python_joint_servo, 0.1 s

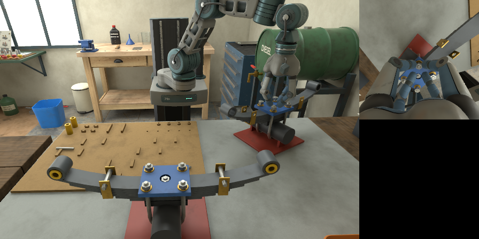R joints -25 -19 26 78 0 76 -159, 522 371 187, 0 0 -100, -92 -40 0, 24, tips 0 -22 158, 22 0 157, 0 22 157, -22 0 157. Torso joints 591. Base. Camera 1216 36 487, -89 1 -46, 2 100 -2
arm.servo_j([-0.429, -0.339, 0.453, 1.362, -0.008, 1.329, -2.780])
arm.gripper.move(0.024)
arm.move_thumb(0.000, -0.022, 0.158)
arm.move_index(0.022, 0.000, 0.157)
arm.move_middle(0.000, 0.022, 0.157)
arm.move_ring(-0.022, 0.000, 0.157)
torso.move(0.591)
base.move(0.000, 0.000, 0.000)

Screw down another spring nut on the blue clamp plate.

arm.servo_j([-0.418, -0.357, 0.464, 1.388, -0.006, 1.293, -2.836])
arm.move_middle(0.000, 0.021, 0.157)
